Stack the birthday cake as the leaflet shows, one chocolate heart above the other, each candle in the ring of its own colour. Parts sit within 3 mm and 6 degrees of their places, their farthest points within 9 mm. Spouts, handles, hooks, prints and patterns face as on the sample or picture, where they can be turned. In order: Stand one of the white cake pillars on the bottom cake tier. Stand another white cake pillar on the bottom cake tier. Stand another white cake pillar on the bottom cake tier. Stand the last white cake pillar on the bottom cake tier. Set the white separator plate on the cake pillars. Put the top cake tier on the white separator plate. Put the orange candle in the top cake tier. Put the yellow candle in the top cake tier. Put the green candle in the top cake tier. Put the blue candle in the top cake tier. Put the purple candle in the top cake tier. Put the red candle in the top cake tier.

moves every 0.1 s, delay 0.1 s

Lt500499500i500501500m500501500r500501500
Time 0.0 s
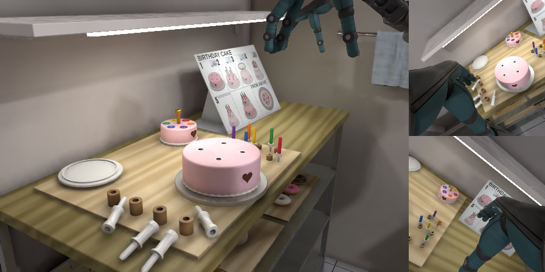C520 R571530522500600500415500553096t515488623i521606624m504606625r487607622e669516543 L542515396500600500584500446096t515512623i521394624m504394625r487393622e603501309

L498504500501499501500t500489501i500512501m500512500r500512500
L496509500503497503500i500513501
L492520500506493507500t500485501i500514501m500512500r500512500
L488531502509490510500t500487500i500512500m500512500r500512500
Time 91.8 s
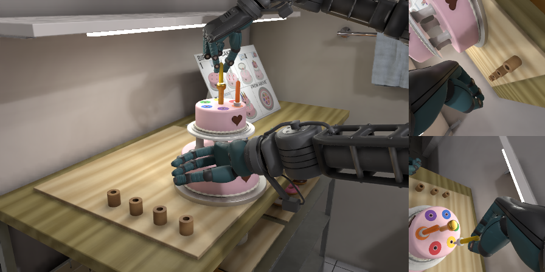C520 R508536466490594532405500470002t515529624i517549625m506544567r490541559e577492540 L490573401404523486508475403000t514458624i521448626m504449625r487449622e593527320

hold
R499501500
R498503501499500500500
R497507501498500501500
R497509501
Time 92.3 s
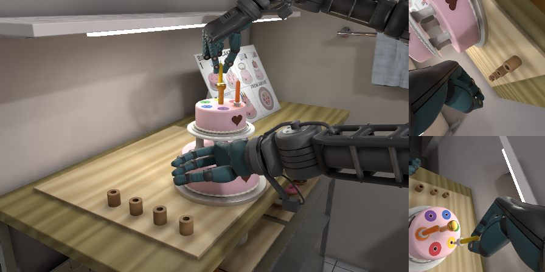C520 R507537466489594531404499470002t515529624i517549625m506544567r490541559e577493541 L490573401404523486508475403000t514458624i521448626m504449625r487449622e593527320

R499509501
R500507500
R500505500
R500503500
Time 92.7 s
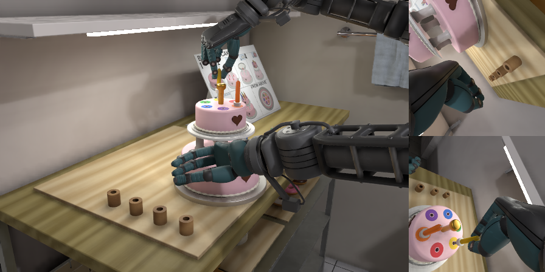C520 R507540466489595530404498470002t515529624i517549625m506544567r490541559e577494541 L490573400404523486508475403000t514458624i521448626m504449625r487449622e593527320

hold
hold
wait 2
R500504500
R500508500
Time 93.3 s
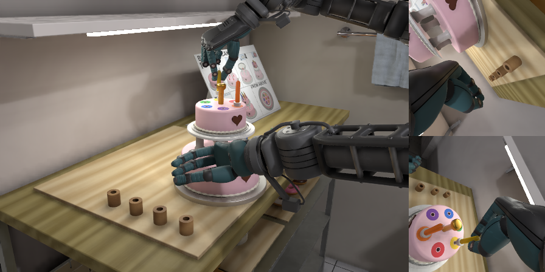C520 R507541466489595530404498470002t515529624i517549625m506544567r490541559e577494541 L490573401404523486508475403000t514458624i521448626m504449625r487449622e593527320

R500510500
R501509500
hold
R500502500
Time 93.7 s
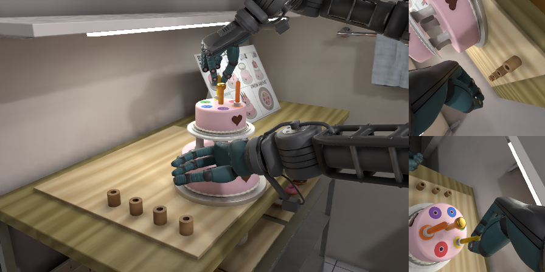C520 R507544466489595531404498470002t515530624i517549625m506544567r490541559e576496541 L490573400404523486508475403000t514458624i521448626m504449625r487449622e593527320

Rt501508498i500497499r500501500
Rt501509498i500496499m500501499r500501499
Rt501507498
Rt500502500i500499500m500500499
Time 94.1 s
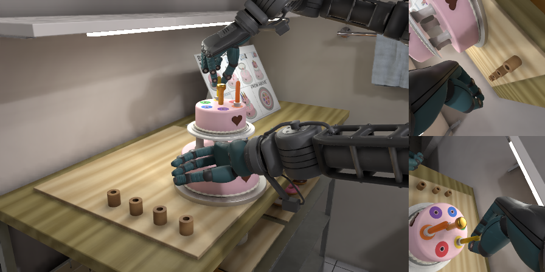C520 R507544466489595531404498470002t515530624i517550625m506545566r490542559e576496541 L490573401404523486508475403000t514458624i521448626m504449625r487449622e593527320

R500500500t500498500i500501500m500499501r500499501
R500499500t501496500i500502500r500499501
R500498500t500495500i499505501
R500494499t501484500i498524501m500500504r500499503
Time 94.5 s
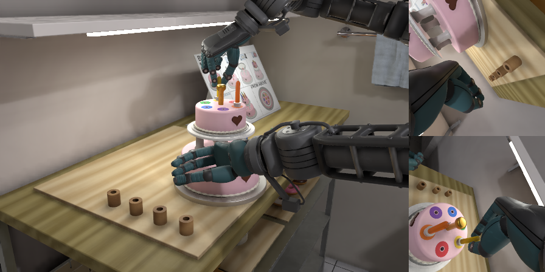C520 R507544466489595531404499470004t515527624i517549625m506544567r490541559e576496541 L490573401404523486508475403000t514458624i521448626m504449625r487449622e593527320

R501489498t500483500i497529500m500500505r500499505
R504482499500502500500t500491500i498520499m500500506r500499505
R508478503500504500500t500502500i500507499
R516483512500510500500t500509500i500499500r500500502
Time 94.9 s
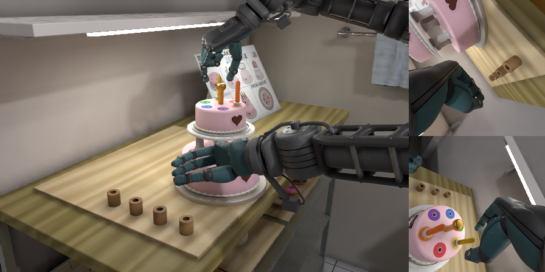C520 R508538466490595531404498472031t515512624i515574625m506543572r490540564e577493541 L490573400404523486508475403000t514458624i521448626m504449625r487449622e593527320

R523493522500515500500t500508500m500500501
R529510528501519499500m500500501
R531526531501520499500i500499500
R531537531501520499500
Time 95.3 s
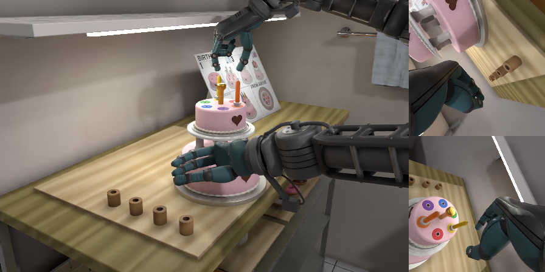C520 R520540477498594533400499497022t515521624i515573626m506543574r490540566e580492547 L490573401404523486508475403000t514458624i521448626m504449625r487449622e593527320

R529542530501520499500
R529544529501520499500
R529544529501519499500e506513514
R529544530500519499500e507514514
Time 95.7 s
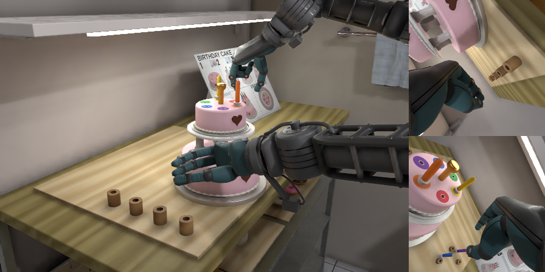C520 R531555488507594533402499522022t515521624i515573626m506543574r490540566e583498553 L490573400404523486508475403000t514458624i521448626m504449625r487449622e593527319

R529543529500519499500e506519513
R528541528501518499500e506519513
R525538526501517500500e505508508
R519529520501513500500e504503506
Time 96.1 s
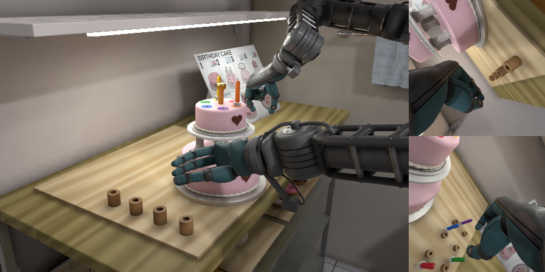C520 R545575501517594530413500549022t515521624i515573626m506543574r490540566e585505558 L490573400404523486508475403000t514458624i521448626m504449625r487449622e593527319

R513519513500509500500e503504504
R507509506
hold
R500500500
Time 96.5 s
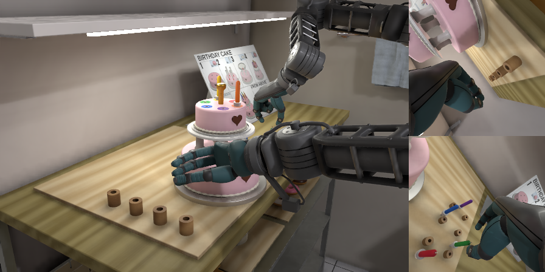C520 R548580504519594528417500556022t515521624i515573626m506543574r490540566e586506560 L490573401404523486508475403000t514458624i521448626m504449625r487449622e593527319

hold
hold
hold
R501508502501500499500t500505500i500494500
R502517504502499499500
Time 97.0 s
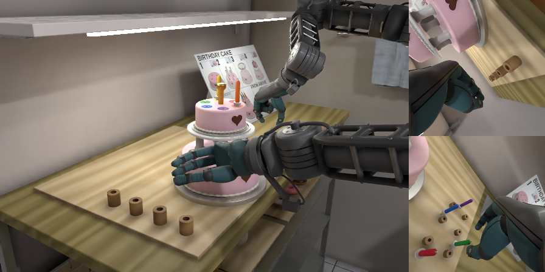C520 R549581505519594529417500556020t515522624i515572626m506543574r490540566e586506559 L490573401404523486508475403000t514458624i521448626m504449625r487449622e593527319

R503521504i500494500
R503518504t500504500i500494500
R503515504t500504500i500494500
R502511503t500504500i500494500
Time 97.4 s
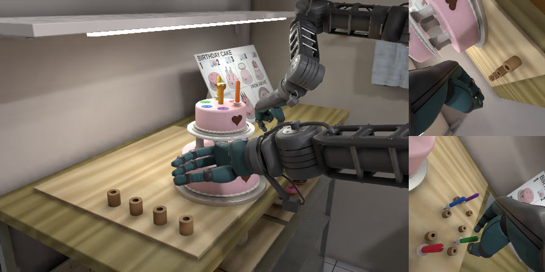C520 R550589506520593530417500555011t515528624i515564626m506543574r490540566e586510560 L490573401404523486508475403000t514458624i521448626m504449625r487449622e593527319

Rt500504500i501494500
Rt500504500i501494500
R500500500t500504500i501494500
Rt500505500i501494500
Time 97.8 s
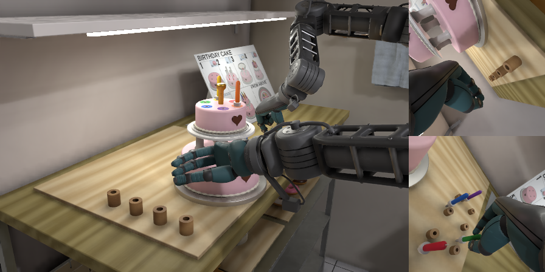C520 R550590507520593530417500555002t515533625i516557626m506543574r490540566e586510560 L490573401404523486508475403000t514458624i521448626m504449625r487449622e593527319

Rt500505500i501494500
Rt500501500i500497499
Rt501505498i501493497m500500499r500500499
Rt501510496i501489495m500500497r500500497
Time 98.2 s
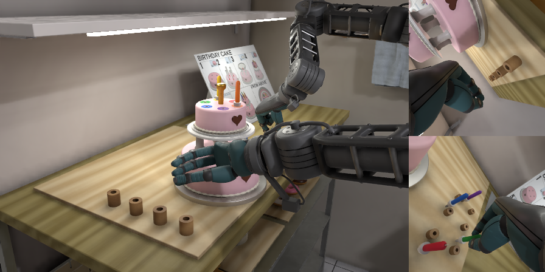C520 R550590507520593530417500555001t515533625i516555626m506543574r490540566e586510560 L490573401404523486508475403000t514458624i521448626m504449625r487449622e593527319

Rt501513496i502488496
Ri502489496m500500497r500500497
R500498500m500500497r500500497
R499493500m500500497
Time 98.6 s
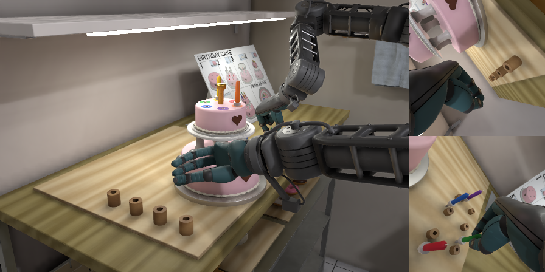C520 R550590507520593530417500555000t515534624i517554626m506543570r490540561e586510560 L490573400404523486508475403000t514458624i521448626m504449625r487449622e593527319

R496485497500499500500m500500497r500500497
R492474492500496499500
R485465485500492499500m500500497r500501497
R479459479500489500500
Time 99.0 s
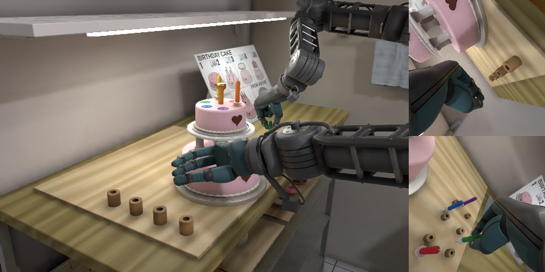C520 R547580504519593531414500550000t515534624i517554626m506543567r490540559e586505559 L490573401404523486508475403000t514458624i521448626m504449625r487449622e593527319

R474455475499487500500
R473454473499486500500m500501497r500501499
R472454473500485500500 Lt501496499
R472454473500485500500
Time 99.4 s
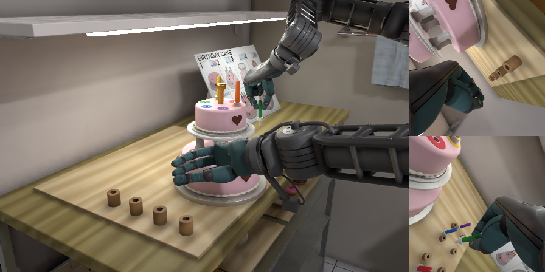C520 R534559492511593534405501530000t515534624i517554626m506544563r490542557e583497553 L490573401404523486508475403000t514458624i521448626m504449625r487449622e593527319

R473453474500486500500t502512497m500501499r500501499 Li499504499
R473454474499486500500 Li500503499
R473454474499485500500
R473454473499485500500 Lt501497499
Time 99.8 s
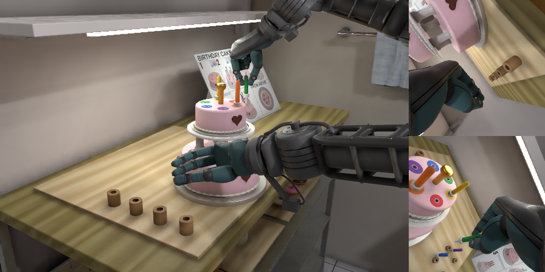C520 R524542482505594535401501512000t515534625i517554626m506545563r490543556e581489547 L490573401404523486508475403000t514458624i522449626m504449625r487449622e593527319

R472455473500485501500
R472456473500485501500 Li499503499
R471465472499485500500
R470480471499484500500
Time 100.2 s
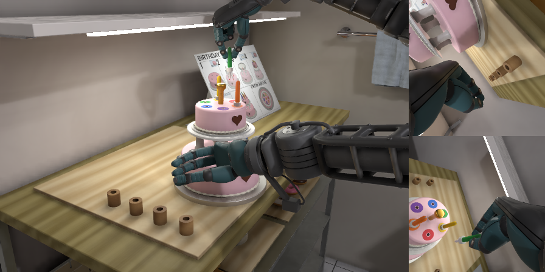C520 R510524469497594535401501488000t515535625i517554626m506545563r490543556e579484538 L490573401404523486508475403000t514458624i521448626m504449625r487449622e593527319

R471503473500485500500
R476525478500487501500e490511487
R483535485500491501500
R490531491499495501500
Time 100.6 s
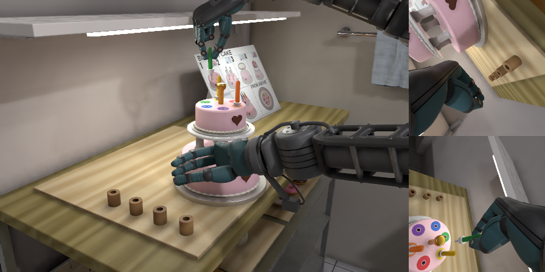C520 R501533460491594534404501472000t515535625i517554626m506545563r490543556e575487531 L490573401404523486508475403000t514458624i521448626m504449625r487449622e593527319

R495520496499497500500
R498509499
Rt503511496
hold
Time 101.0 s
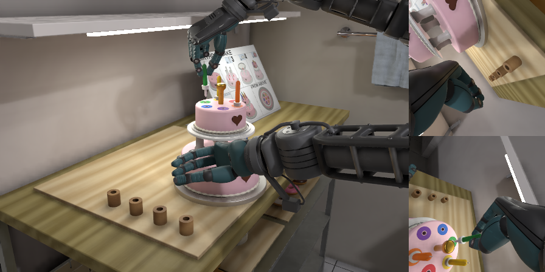C520 R500536460490594533405501470000t515535625i517554626m506545563r490543556e574490531 L490573401404523486508475403000t514458624i521448626m504449625r487449622e593527319

hold
R501502501500500502500
R502505501501500504500
R502508501501500504500
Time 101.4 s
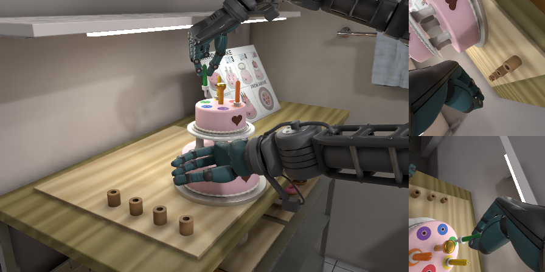C520 R500537460488594533405498470000t516534624i517554626m506545563r490543556e574490532 L490573401404523486508475403000t514458624i521448626m504449625r487449622e593527319

R501510500501500503500
R500509501
R500506500
hold
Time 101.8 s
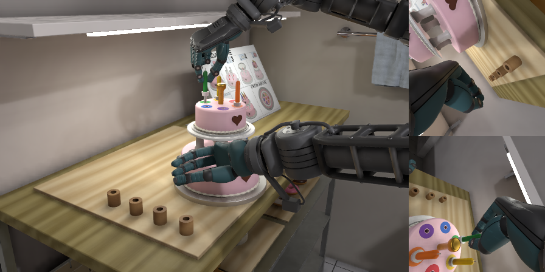C520 R500540460485593534405496470000t516534624i517554626m506545563r490543556e574491532 L490573401404523486508475403000t514458624i521448626m504449625r487449622e593527319

hold
hold
hold
R500504500
R500508500
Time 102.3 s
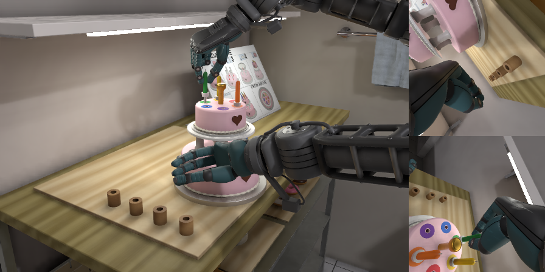C520 R500541460485593534405496470000t516534624i517554626m506545563r490543556e574492532 L490573401404523486508475403000t514458624i521448626m504449625r487449622e593527319

R500510501
R500509501
R500506500
hold
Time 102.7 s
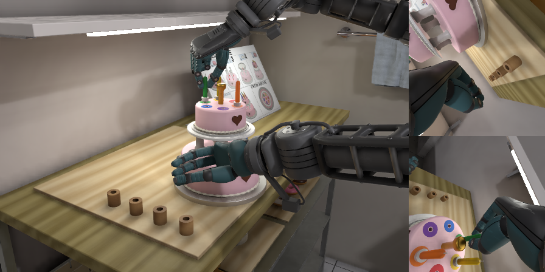C520 R500544460485593534405496470000t516534624i517554626m506545563r490543556e574493532 L490573401404523486508475403000t514458624i521448626m504449625r487449622e593527319

Rt501510497i501490497
Rt501511497i501489496
Rt501509498i501492497
Rt501503499i501497499
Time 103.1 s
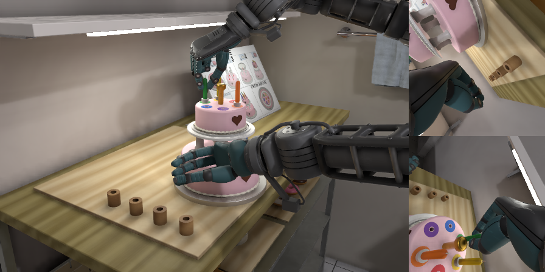C520 R500544460485593534405496470001t515534624i516554626m506545563r490543556e573493532 L490573400404523486508475403000t514458624i521448626m504449625r487449622e593527319

R500499500t500499500i500501500
Rt500497500i500503500
R500498500500501501500t501495500i500505500
R501495499t500484500i499519499m500498504r500498504
R502490498500500500500t500488500i499516500m500499504r500499505
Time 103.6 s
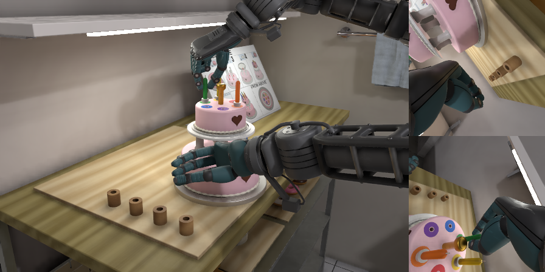C520 R500544460485593534404495471006t516530624i516558626m506545563r490543556e574492532 L490573401404523486508475403000t514458624i521448626m504449625r487449622e593527319

R504483499t500493500m500500506r500499505
R507478503500501500500m500500506r500499506
R514479513500502499500t500501500m500500506r500499505
R520484524499503499500m500499505
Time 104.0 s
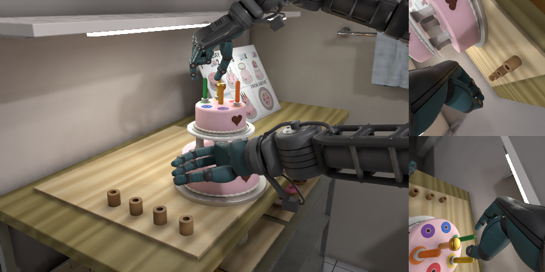C520 R504536462486593534404496472022t516521624i515573626m506544571r490540564e576489534 L490573400404523486508475403000t514458624i521448626m504449625r487449622e593527319

R527497534499505498500i500499500r500500502
R530510539499505498500
R529525538500505498500m500500501
R526536534500505498500
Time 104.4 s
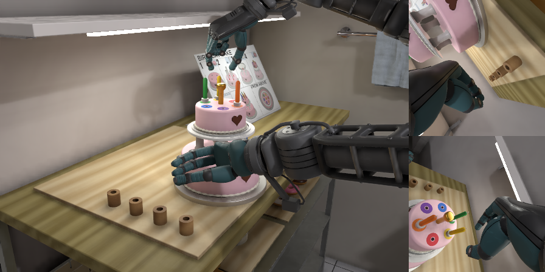C520 R515538477490594534403497478022t515521624i515572626m506543574r490540566e583490549 L490573401404523486508475403000t514458624i521448626m504449625r487449622e593527319

R523546529500504498500
R520550526499503498500
R518553523499503499500
R516553521500503499500
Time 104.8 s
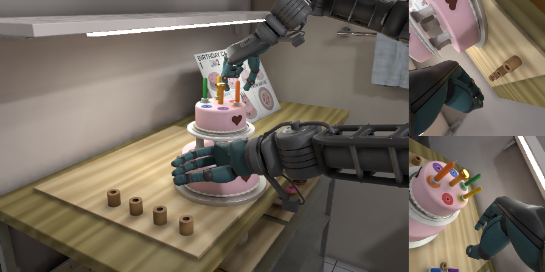C520 R523556487493594533402499482022t515521624i515572626m506543574r490540566e588499560 L490573401404523486508475403000t514458624i521448626m504449625r487449622e593527319

R515551519500502499500
R513545517500502499500
R510534513
R507522508500501500500
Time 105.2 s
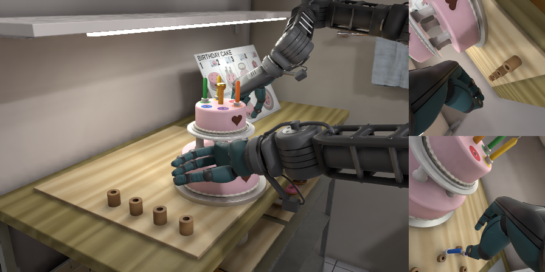C520 R529576495495594534401500486022t515521624i515572626m506543574r490540566e591507564 L490573401404523486508475403000t514458624i521448626m504449625r487449622e593527319

R503511504 Lt501497498i500502499
hold
hold
hold
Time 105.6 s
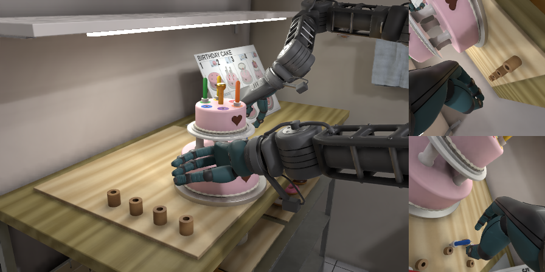C520 R531580496495594534401500486022t515521624i515572626m506543574r490540566e591508565 L490573401404523486508475403000t514458623i521448626m504449625r487449622e593527319

R500506501500500499500t500505500i500494500e499499499
R500513503e499501499
R499518505t500505500i500494500
R499518505t500505500i500494500 Li500503499
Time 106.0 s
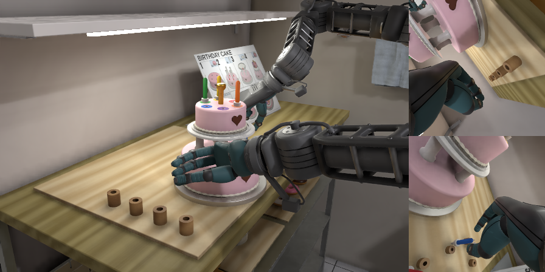C520 R531584497496594534401501486014t516525624i516567626m506543574r490540566e591509565 L490573401404523486508475403000t514458623i522448626m504449625r487449622e593527319

R500515504t499504500i500494500
R500510503t499504500i500493500
R500505502t499504500i500493500
Rt500504500i501493500
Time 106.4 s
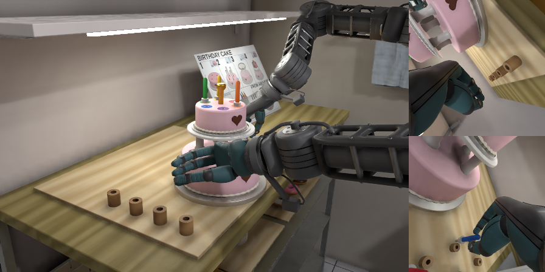C520 R531589498496594534401501486005t515531624i516558626m506543574r490540566e591511565 L490573401404523486508475403000t514458623i522449625m504449625r487449622e593527319

Rt500505500i501493500
Rt500505500i501493499
Rt500501500i500496499
Rt501505498i501493497m500500499r500500499
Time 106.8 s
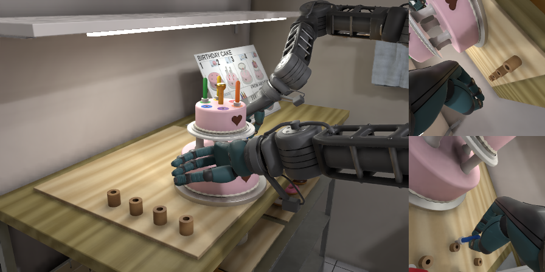C520 R531589498496594534401501486001t514532625i516554626m506543574r490540566e591511565 L490573401404523486508475403000t514458623i522449625m504449625r487449622e593527319

Rt502510496i502490496m500500497r500500497
Rt502514496i502488496
Ri502489496m500500497r500500497
R500497500t501512497m500500497r500500497
